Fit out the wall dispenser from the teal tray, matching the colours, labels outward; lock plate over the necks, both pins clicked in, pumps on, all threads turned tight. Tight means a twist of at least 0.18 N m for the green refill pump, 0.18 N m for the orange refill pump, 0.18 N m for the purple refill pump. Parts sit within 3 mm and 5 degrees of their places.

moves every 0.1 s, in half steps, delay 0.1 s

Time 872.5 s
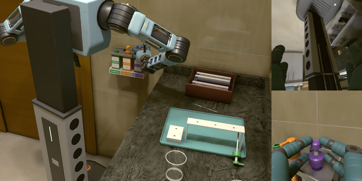C530 R507667660481499598598501519010t519485628i519512628m481521630r481478631e544621551 L406677627506583444599488493112t519566631i519434631m481434631r481566631e339629615

R500500497t500502499i500495498m500488496r500514495
R500500497501500501500t500501500i500498500m500496499r500505499
Rt500499500i500501500m500501500r500499500
R499500499500500500500t500497500i500503500m500503500r500497500
Rt500495500i500505500m500505500r500495500
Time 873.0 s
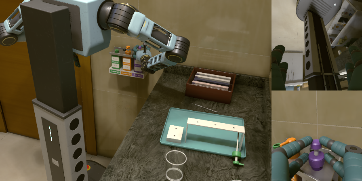C530 R507667660481498598598502519013t519484628i519513628m481523630r481476631e544621551 L406677626506583444599488493112t519566631i519434631m481434631r481566631e339629615

R499500499500500500500t500490502i500512502m500506500r500494500
Ri500515502m500504500r500498500
R500498497i500511502m500501500
R500498494t500497501i500505501
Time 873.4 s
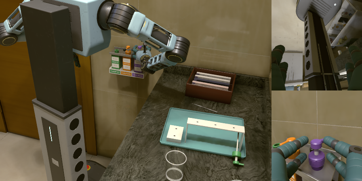C530 R507667660481498598598502519033t519475630i519524630m481528630r481472631e544621552 L406677627506583444599488493112t519566631i519434631m481434631r481566631e339629615

R502496490i500501501
R502498487
R503498483
R504498480
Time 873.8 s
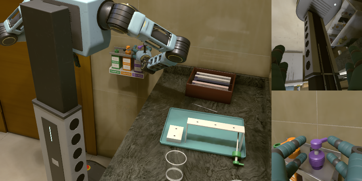C530 R507667659481498598598502519038t519473631i519527631m481527630r481472631e544621550 L406677627506583444599488493112t519566631i519434631m481434631r481566631e339629615

R502494479500502500500
R499480479500508511500m500500501
R498468483498516530500
R492464486495532556500
